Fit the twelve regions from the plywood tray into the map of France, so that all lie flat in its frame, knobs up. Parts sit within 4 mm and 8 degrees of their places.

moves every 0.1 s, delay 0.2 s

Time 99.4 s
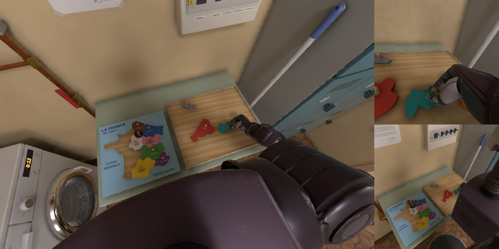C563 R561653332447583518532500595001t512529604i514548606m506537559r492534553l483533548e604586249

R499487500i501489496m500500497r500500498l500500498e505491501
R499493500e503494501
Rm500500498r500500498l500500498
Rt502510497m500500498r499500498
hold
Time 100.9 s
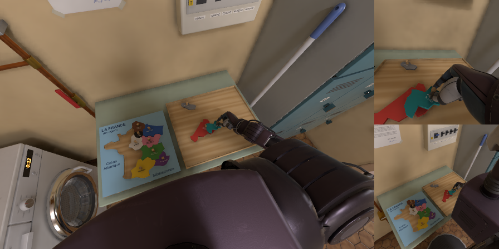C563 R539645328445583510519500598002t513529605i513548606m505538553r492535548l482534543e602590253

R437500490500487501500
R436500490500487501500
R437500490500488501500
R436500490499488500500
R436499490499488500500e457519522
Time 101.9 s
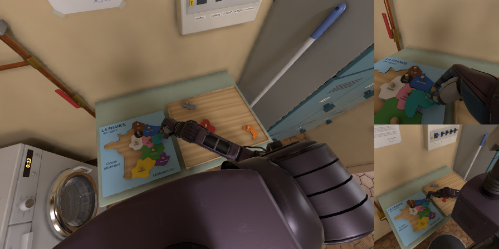C563 R471645317445582485474500597002t512529605i513548606m505538553r492535547l482535543e563615272

R439501490500488500500
R447504491500490501500
R455507493500492501500
R469511495500494500500
R481513496499496500500
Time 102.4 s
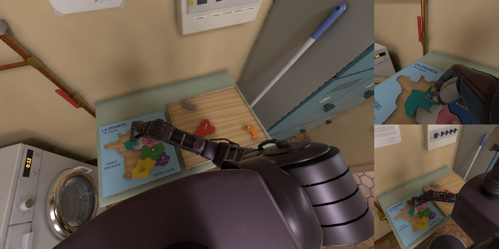C563 R439645312449582474454500589002t513529605i513548606m505538553r492535547l482535543e537616281

R491513498e492498503
R496509499
R499505500
R500503499
hold
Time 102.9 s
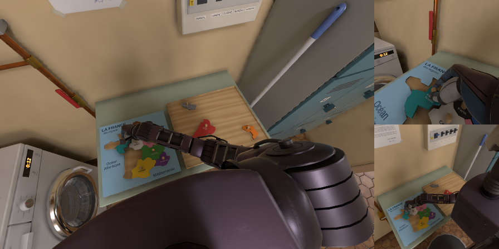C563 R429651311451582470448500586002t513529605i513548606m505538553r492535547l482535543e528614283

hold
R500500500
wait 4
R500500499
hold
hold
hold
R500502499500499499500
R500504500
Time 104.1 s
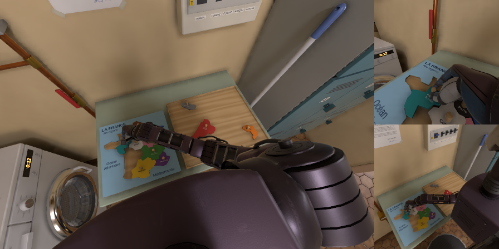C563 R430652310450582470449500586002t513529605i513548606m505538553r492535547l482535543e528614282

R500505500
R499505499
R499504498
R500502498500501500500
R500501499
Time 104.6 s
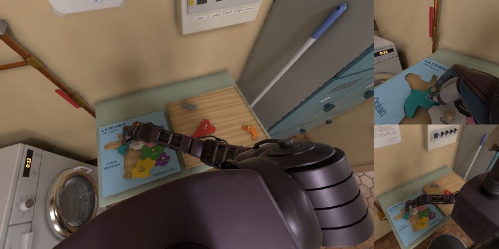C563 R430654310451582470448501585002t513529605i513548606m505538553r492535547l482535543e527614283

hold
R499501500
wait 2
Rt500508498i501492498r500501500
Rt500503499i500497499
R500500499t500499500i500501500r500499500
Rt500497500i500503500r500499500
Rt500495500i499505500
Rt500495500i499506499m500498503r500500503l500499503
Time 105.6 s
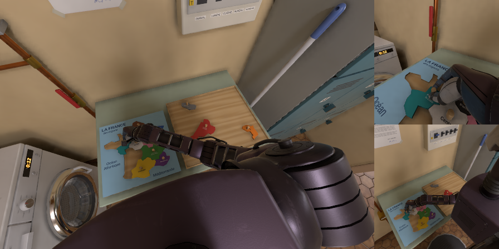C563 R430654310451582470449501586004t512527605i513549606m505538553r492535547l482535543e527615282

Rt500498500m500499503r500499503
Ri500502500m500499506r500499506l500498505
R499499500t500499500i500502500l500500503
R499494500l500500503
R501486500i500501500m500500502r500500502l501500503
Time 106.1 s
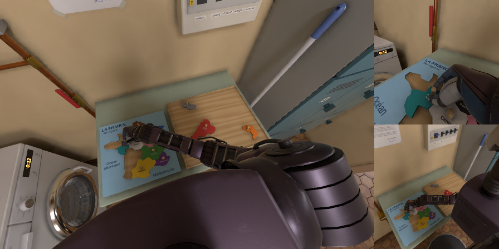C563 R430655310451582470449501586010t512523605i512556605m506537557r492534551l482534546e527615282

R507478500501503500500m500500502r500500502l501499502
R516474500501507499500
R534481501500515499500m500500502
R551491502500521499500
R560497503501524499500e540511464
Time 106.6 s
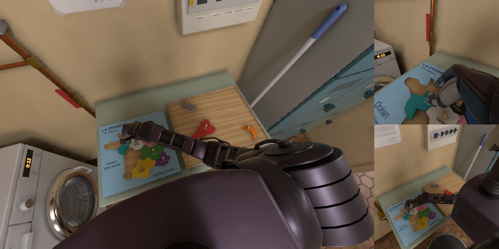C563 R433646310450582473453500588012t512522605i513557606m506536561r492534555l482533550e531616280

R563500503501526498500e538507461
R562501503500527498500e533504460
R561502503500527498500e530501460
R561502503501526498500
R561501504501526498500
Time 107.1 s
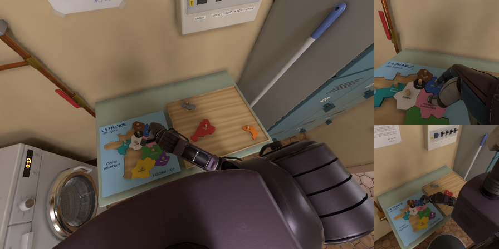C563 R467643313445584499500501600012t512522605i513557606m506536562r492534555l482533550e552620258

R562501504500527498500
R561501504500527499500e518492469
R560501504500526499500
R560501504500526499500e504492465
R561502504500527499500e497493465
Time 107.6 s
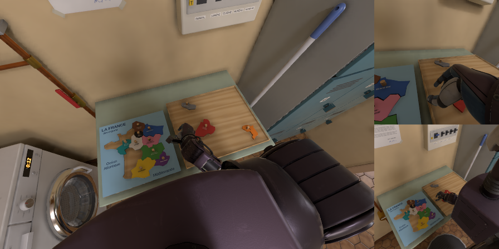C563 R501643316452584525546500589012t512522605i513557606m506536562r492534555l482533550e563617240

R561501504500527499500e499493474
R560501505500527499500e501494484
R560501505500527499500e500496489
R561502505500527499500e499498494
R560501505500527499500e499500499
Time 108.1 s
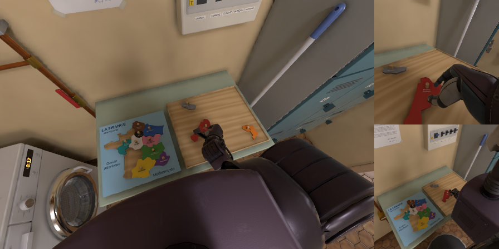C563 R534644319469585543582500557012t512522605i513557606m506536562r492534555l482533550e564613228

R560501505500527499500e498502503
R558501506500526499500e498504508
R551503505500523499500
R542504504500519500500
R530507503500514500500
